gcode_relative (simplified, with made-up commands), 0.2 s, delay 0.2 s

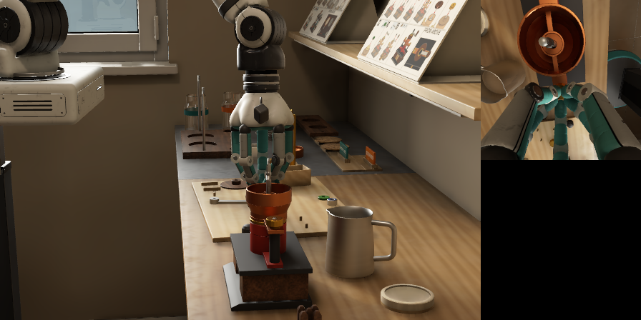R 509 -290 160, 1 -12 -99, -56 82 -11, 9, tips 0 -12 147, 12 -4 147, 7 10 147, -8 10 147, -12 -4 147. Base. Camera 471 -1559 488, 0 97 -22, 100 0 -1

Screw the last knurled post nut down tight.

G91 G1 X-0.2 Y0.0 Z-6.0 A0.0 B0.3 C2.9 S7.6
